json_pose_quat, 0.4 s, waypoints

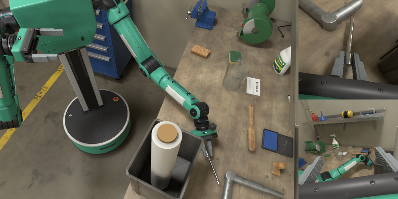R 456 -27 551, 33 94 -7, 95 -32 3, 110. L 853 421 45, 78 -12 -61, -18 -98 -4, 17. Camera 1084 18 1046, -51 23 -83, 41 91 0
{"right": {"position": [0.456, -0.027, 0.551], "rotation": [0.388, -0.590, -0.433, -0.560], "gripper": 0.110}, "left": {"position": [0.853, 0.421, 0.045], "rotation": [0.024, 0.893, -0.090, 0.441], "gripper": 0.017}}

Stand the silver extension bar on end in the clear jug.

{"left": {"position": [0.820, 0.479, 0.131], "rotation": [-0.156, 0.869, -0.225, 0.413], "gripper": 0.001}}
